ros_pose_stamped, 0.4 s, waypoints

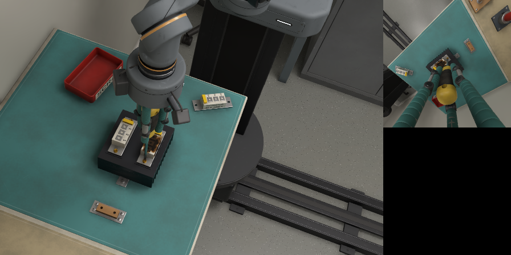R 566 -77 1040, -1 0 -100, 100 7 -1, 28. Base. Camera 1113 77 1915, -55 -7 -83, -33 93 14
pose: {position: {x: 0.5658, y: -0.0768, z: 1.0399}, orientation: {x: -0.682, y: -0.731, z: 0.003, w: 0.003}}
gripper: {position: 0.0284}
base: {forward: 0.0000, left: 0.0000, turn_left: 0.000}

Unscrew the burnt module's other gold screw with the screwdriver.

pose: {position: {x: 0.5657, y: -0.0735, z: 1.0397}, orientation: {x: -0.925, y: -0.381, z: 0.003, w: 0.002}}
gripper: {position: 0.0197}
